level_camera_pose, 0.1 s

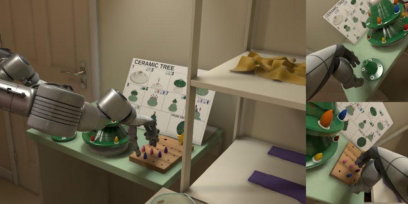R -13 588 1082, 21 98 -7, 64 -8 76, 64, tips 12 9 134, 26 90 135, 7 88 135, -11 43 71. L -388 553 1283, 1 100 0, -82 1 -57, 44, tips 14 -21 134, 25 -81 135, 7 -81 135, -11 -44 71. Base. Camera 655, 1 36 93, 100 -2 0
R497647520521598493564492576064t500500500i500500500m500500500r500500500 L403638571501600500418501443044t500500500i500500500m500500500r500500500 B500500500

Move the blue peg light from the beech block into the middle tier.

R497647520521598493564492576045t502510500i500489500m500489500 L403638571500600500418500443044
